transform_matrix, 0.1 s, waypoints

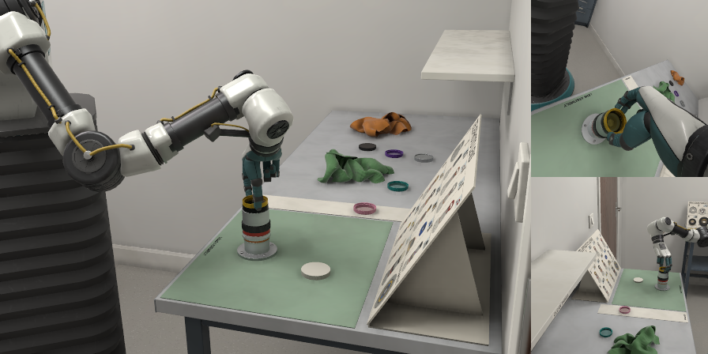R 445 -323 121, 0 0 -100, 10 99 0, 46, tips 15 15 124, 24 76 125, 6 76 125, -10 40 61, -21 40 55. Base. Camera 159 -1483 604, 24 91 -34, 96 -27 -3
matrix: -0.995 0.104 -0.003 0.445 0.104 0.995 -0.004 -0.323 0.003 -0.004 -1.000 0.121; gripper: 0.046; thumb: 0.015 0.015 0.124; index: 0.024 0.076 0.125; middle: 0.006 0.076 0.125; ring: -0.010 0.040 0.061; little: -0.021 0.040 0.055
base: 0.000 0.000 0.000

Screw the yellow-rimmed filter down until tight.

matrix: -0.866 0.500 -0.005 0.445 0.500 0.866 -0.001 -0.324 0.004 -0.004 -1.000 0.120; gripper: 0.032; thumb: 0.016 0.028 0.123; index: 0.023 0.068 0.124; middle: 0.006 0.068 0.123; ring: -0.010 0.040 0.059; little: -0.020 0.040 0.054
base: 0.000 0.001 0.000
